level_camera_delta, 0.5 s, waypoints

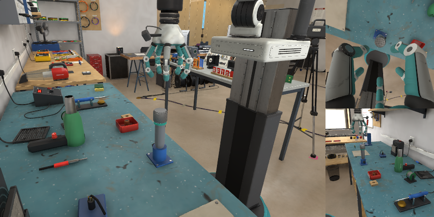R 19 144 670, 0 100 0, 9 0 100, 89, tips 0 -53 147, 51 -17 146, 31 42 147, -31 43 147, -50 -16 146. Camera 468, 1 37 93, 100 -2 0

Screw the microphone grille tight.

done
